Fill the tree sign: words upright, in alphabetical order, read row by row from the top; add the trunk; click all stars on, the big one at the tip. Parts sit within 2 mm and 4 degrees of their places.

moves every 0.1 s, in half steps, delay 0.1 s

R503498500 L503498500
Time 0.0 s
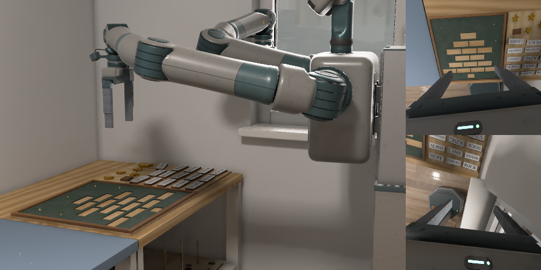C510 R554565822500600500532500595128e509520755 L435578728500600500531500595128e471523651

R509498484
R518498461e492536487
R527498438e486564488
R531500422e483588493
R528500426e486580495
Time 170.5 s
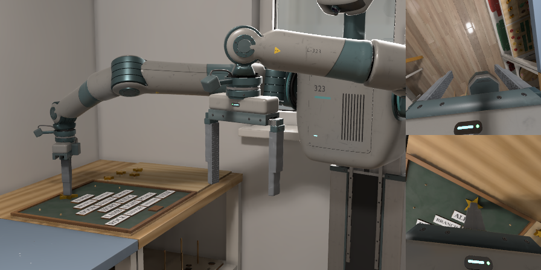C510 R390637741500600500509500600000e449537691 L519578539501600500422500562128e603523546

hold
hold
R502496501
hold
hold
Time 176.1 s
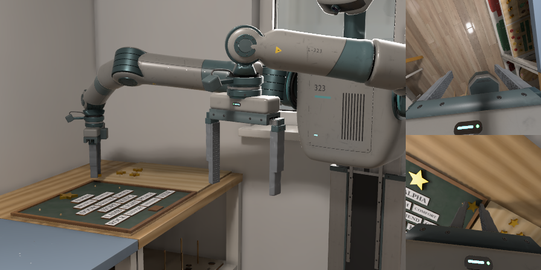C510 R404633781500600500507500600035e447532718 L519578538500600500422500562128e603523545

R441496331500502500500
R441496331
R441498331e514520402
R441498331497502500500e515522413
R441500331e518526420
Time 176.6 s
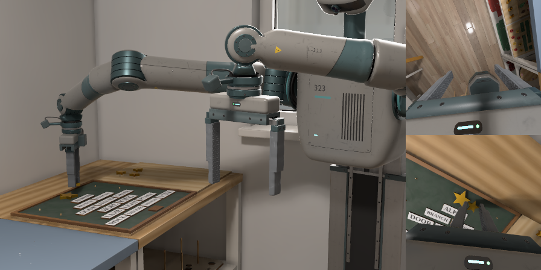C510 R392633748500600501508499600035e449533695 L519578538500600500422500562128e603523545

R442500333499504502500e518528427
R445504343e517532438
R450508359e512534455
R460510383
R471512410
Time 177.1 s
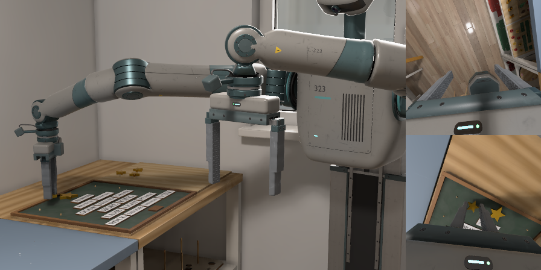C510 R380634718500600501510499600035e452538681 L519578538500600500422500562128e603523545

R481512437
R489508460
hold
hold
hold
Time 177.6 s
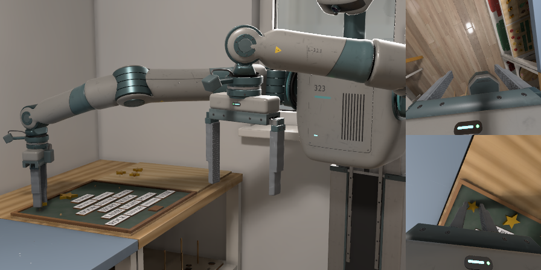C510 R376636707500600500510500600035e453542678 L519578538500600500422500562128e603523545

hold
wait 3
R502502501500502500490
R500506500500504500490
R500510500500504500490
R502510501
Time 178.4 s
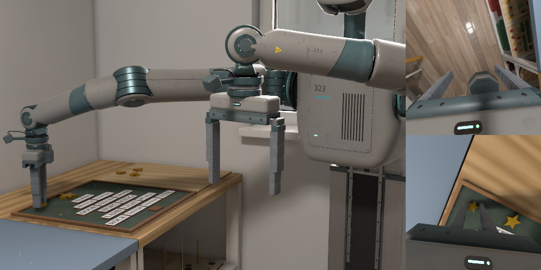C510 R376637707500600500510500599035e453543678 L519578538500600500422500562128e603523545

R503508502
R503508502500500500500
hold
R503504500
hold
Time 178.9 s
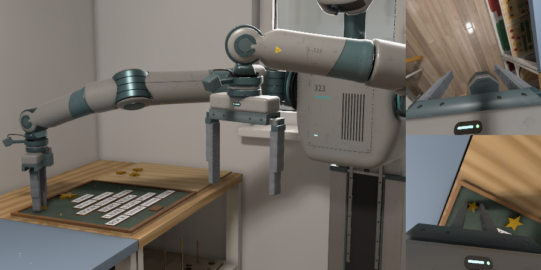C510 R376639707500600500511500599035e452545679 L519578538500600500422500562128e603523545

hold
hold
R503500500500500500510
R503498500500500500507
hold
hold
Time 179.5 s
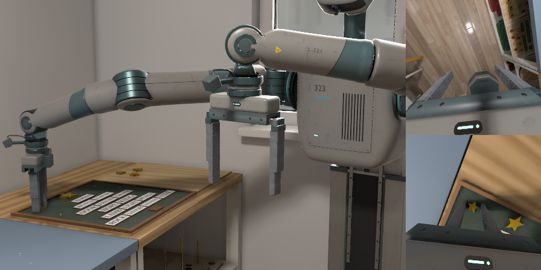C510 R376640707500600500511500599042e452545679 L519578538500600500422500562128e603523545

R504492501
R504484501
R502480501
R502478501
hold
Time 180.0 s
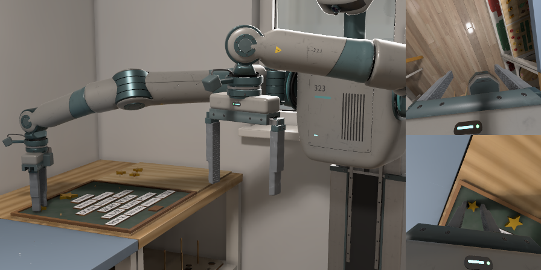C510 R376638707500600500511500599042e452544679 L519578538500600500422500562128e603523545

R504488501
hold
hold
hold
R503498500500500500460
